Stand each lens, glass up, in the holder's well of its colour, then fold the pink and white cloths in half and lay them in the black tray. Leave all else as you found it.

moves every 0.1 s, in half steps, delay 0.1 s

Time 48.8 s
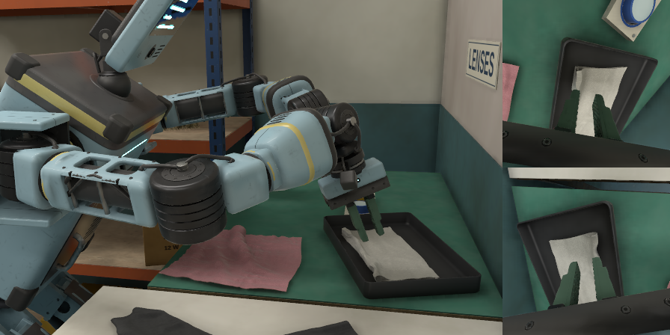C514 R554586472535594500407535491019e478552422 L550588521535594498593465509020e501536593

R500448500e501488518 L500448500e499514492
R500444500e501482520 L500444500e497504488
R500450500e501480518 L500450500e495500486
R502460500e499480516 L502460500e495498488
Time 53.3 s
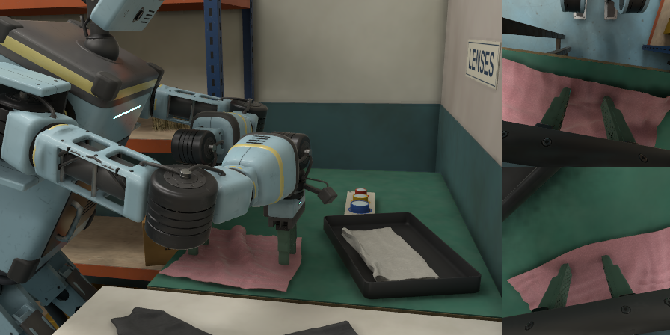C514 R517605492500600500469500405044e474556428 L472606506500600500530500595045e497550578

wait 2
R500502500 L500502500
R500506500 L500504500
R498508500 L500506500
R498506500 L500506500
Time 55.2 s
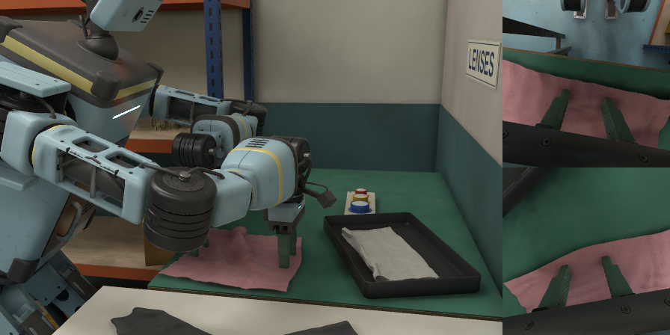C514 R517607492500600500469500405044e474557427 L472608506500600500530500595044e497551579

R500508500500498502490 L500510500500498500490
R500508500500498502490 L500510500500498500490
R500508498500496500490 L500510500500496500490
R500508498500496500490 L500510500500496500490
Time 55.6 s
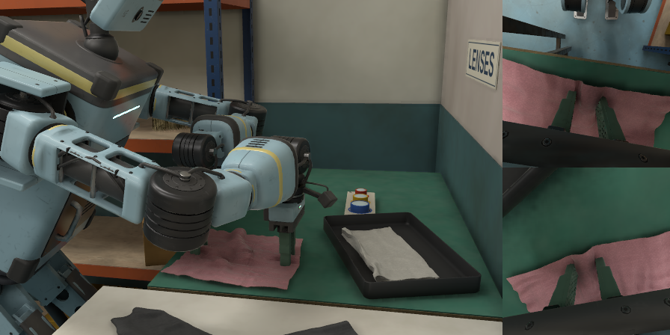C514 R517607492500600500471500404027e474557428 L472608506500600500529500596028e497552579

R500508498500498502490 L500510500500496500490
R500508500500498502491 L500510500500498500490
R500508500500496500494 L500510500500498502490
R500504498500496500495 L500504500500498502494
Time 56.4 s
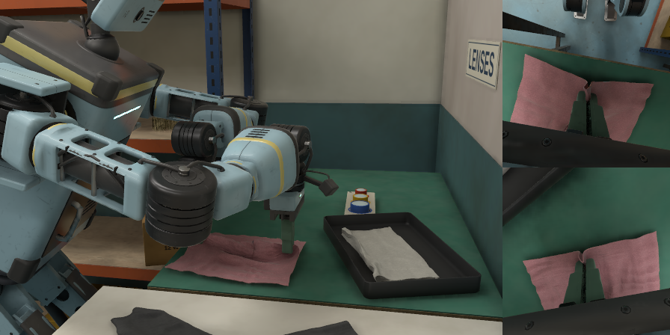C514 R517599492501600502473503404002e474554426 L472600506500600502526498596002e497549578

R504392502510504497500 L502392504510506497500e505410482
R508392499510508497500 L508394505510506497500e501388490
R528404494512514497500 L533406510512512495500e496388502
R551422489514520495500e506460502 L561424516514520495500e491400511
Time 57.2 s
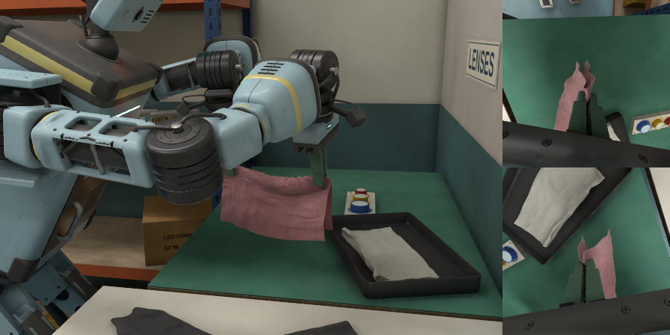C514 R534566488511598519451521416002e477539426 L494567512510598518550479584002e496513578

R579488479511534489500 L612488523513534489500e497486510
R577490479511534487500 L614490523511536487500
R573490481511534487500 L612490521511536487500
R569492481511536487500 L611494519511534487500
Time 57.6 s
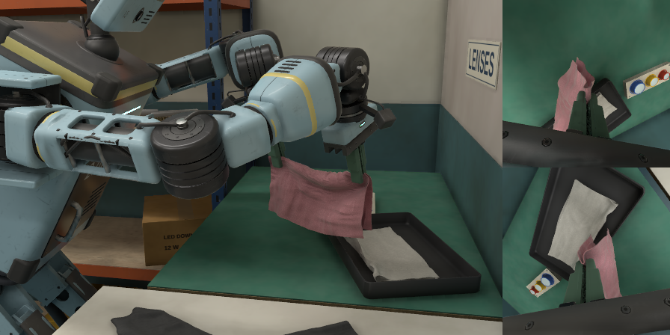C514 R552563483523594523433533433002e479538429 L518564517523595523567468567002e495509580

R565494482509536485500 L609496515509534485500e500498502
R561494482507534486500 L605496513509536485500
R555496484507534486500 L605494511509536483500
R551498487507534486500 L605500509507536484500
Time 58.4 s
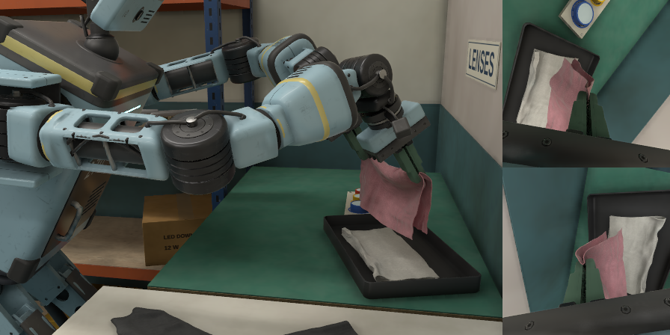C514 R576561476553584513419555478002e481538434 L564562522552584514581446521002e497513581

R528502492503526488500 L570504499501528486500
R518502495501518490500 L550502499501520490500
R510500497500510494500 L526502496500512494500
hold
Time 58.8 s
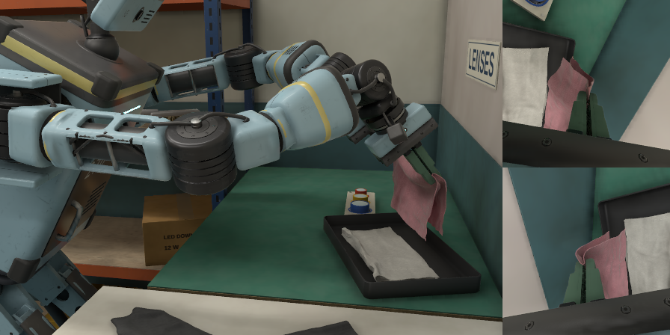C514 R581561475562579505422562493002e482539437 L577562523561579506579439507002e498517581

hold
hold
hold
hold
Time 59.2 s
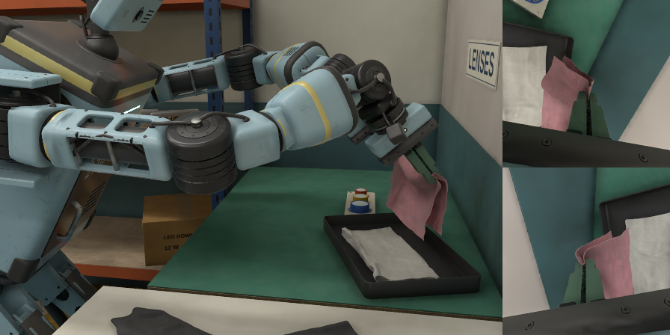C514 R582561475562578504422562494002e482539437 L578562522562579504578438505002e498518581

hold
hold
hold
hold
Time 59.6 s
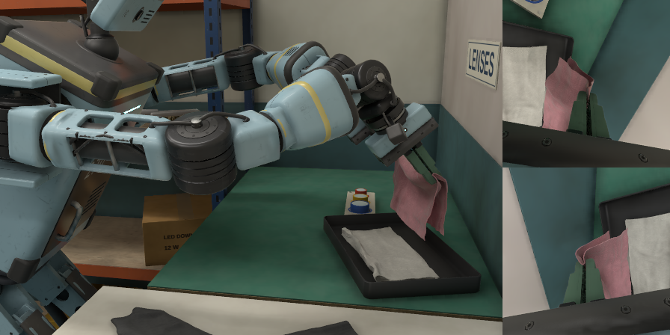C514 R582561475562578504422562494002e482539437 L578562522562579504578438506002e498518581

hold
hold
hold
hold
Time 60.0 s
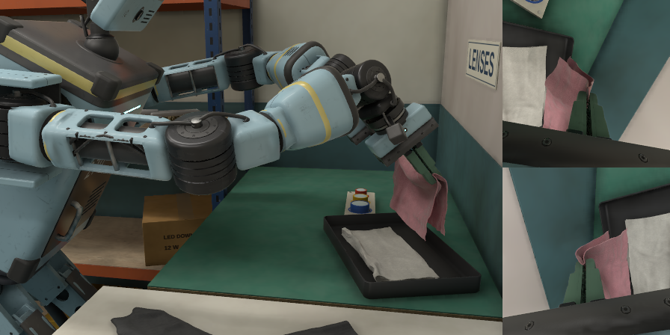C514 R582561475562578504422562494002e482539437 L578562522562579504578438506002e498518581

hold
hold
hold
hold
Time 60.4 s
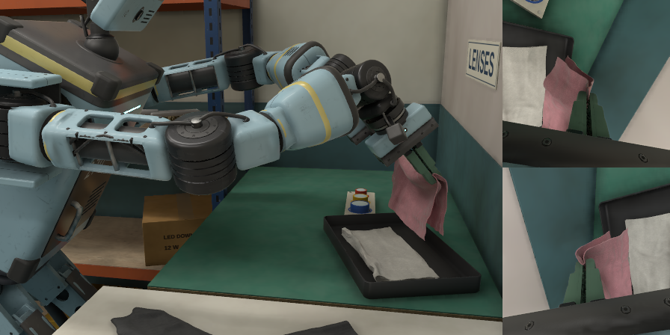C514 R582561474562578504422562494002e482539437 L578562522562579504578438506002e498518581

hold
hold
R508530501500500506500 L510530501500500506500
R514562501499500514500 L516560501499500512500
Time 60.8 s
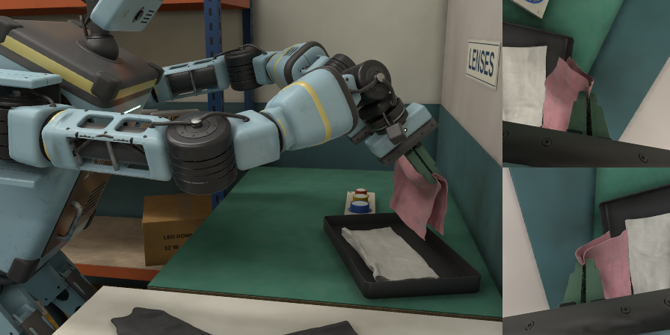C514 R582561474562579504422562494002e482539437 L578563522561579504579438506002e498518581

R508580501499500520500 L506580498497500520500
R490578501499500522500e506512524 L488578499498500524500e501536480
R458564497497500522500 L458564497499500522500e502520502
R433546494497500520500 L433546494499500520500e504510526
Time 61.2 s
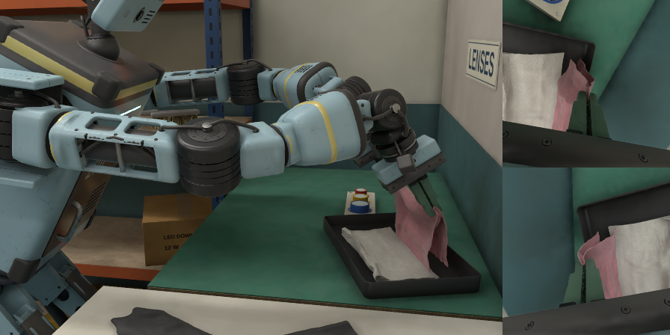C514 R581578475549587503413549493002e484542444 L578580522548587503587452506002e498526576

R427540493499500516500 L427540495499500516500e504504534
R433542494499500510500 L435542494499500510500e504510532
R444542496500500506500 L446542496e504512526
R452544497500500504500 L454544497500500504500
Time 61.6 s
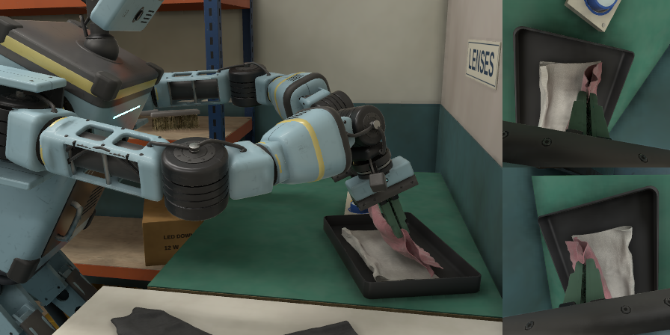C514 R568586474541591502409541493002e479548434 L564588521540592503591460506002e499528582

R460546497 L460546499
R466548496 L464548498
R470544498 L470544498
R474538498500500500517 L476536498500500500517
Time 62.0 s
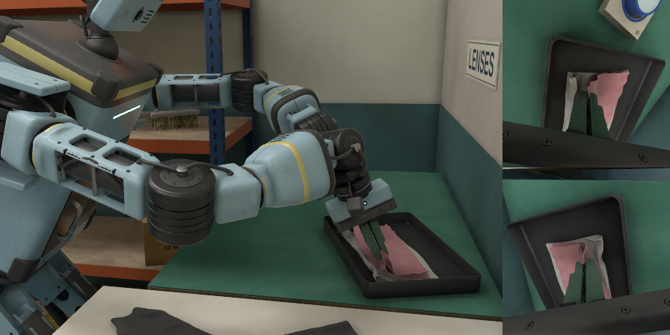C514 R558598473539592502408539493002e475554427 L554599520539592503592461506002e499532586

R486520499 L486520499
L494506498
hold
R498500500 L500500500
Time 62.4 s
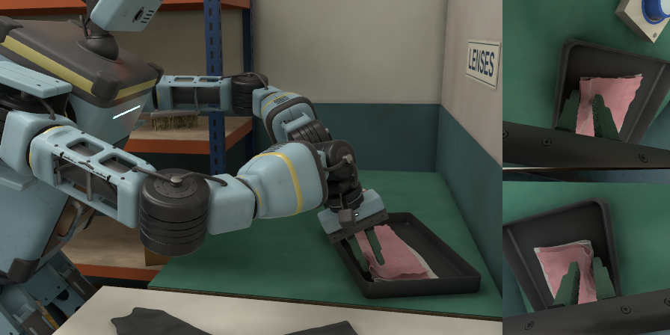C514 R555601473539592502408539493019e472557425 L552603520539592503592461506019e499534587

hold
R500500500
hold
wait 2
R492470501 L492470501
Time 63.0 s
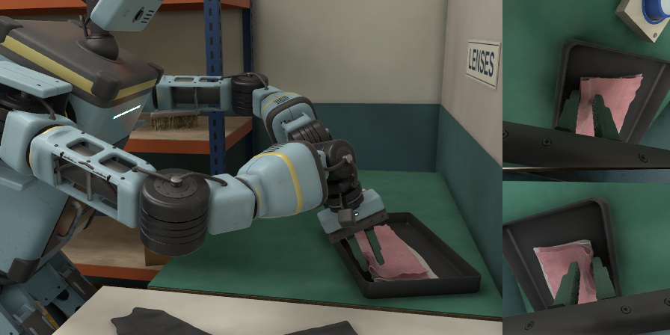C514 R555601473539592502408539493019e472557425 L552603520539592503592461506019e499535587

R482440499500500502540 L482440499500500502540e499460514
R472422500500500504500 L472424500500500504500e499450512
R460422501501500510500 L460422501499500508500e497454518
R444424502499502518500 L442424504499500518500e495460522
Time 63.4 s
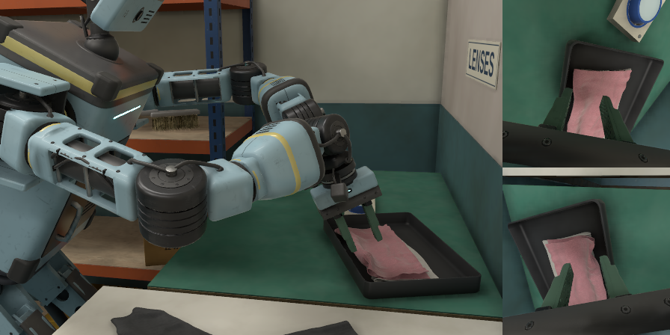C514 R550588473537593502407537493046e472553422 L547590520537593502593463506048e499528589

R430428507498500524500 L428428507500500526500e495460518
R436442506497500522500 L436442506500500524500
R452460503497500518500 L454460505499500516500
R476478502 L476480502499500510500
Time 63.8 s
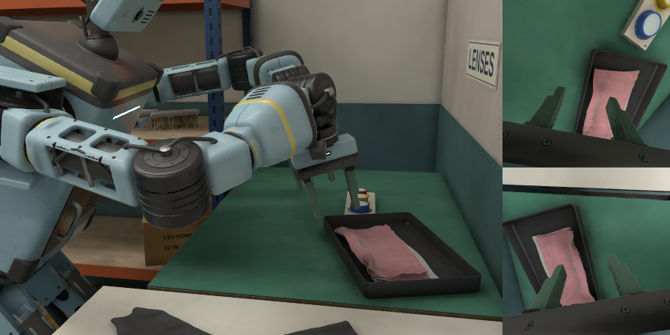C514 R537574474523597501403523493059e473545421 L534575522522598502597478507059e498519593

R494496500500500504500
L500500500
hold
hold
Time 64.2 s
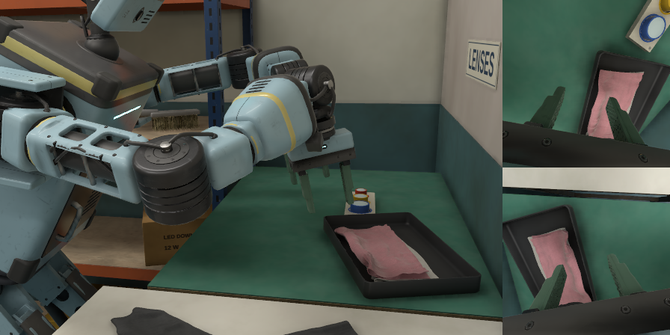C514 R535573474520598501402520493059e473544421 L532574522519598501598481507059e498519594

hold
hold
hold
hold
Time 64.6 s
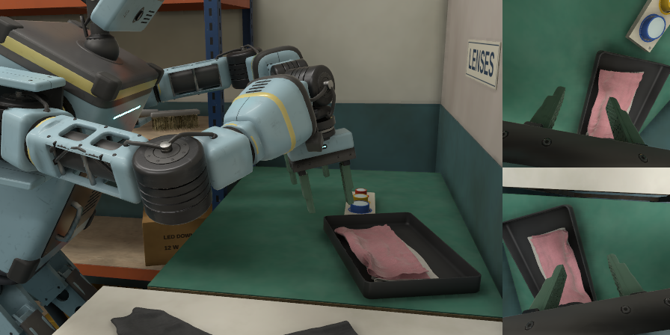C514 R535573474520598501402520493059e473544421 L532574522519598501598481507059e498518594

hold
hold
hold
hold
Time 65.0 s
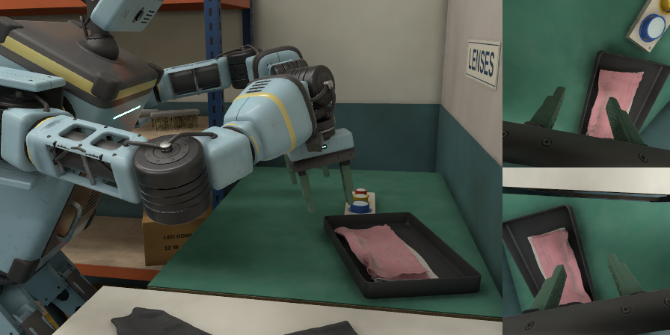C514 R535573474520598501402520493059e473544421 L532574522519598501598481507059e498518594

done
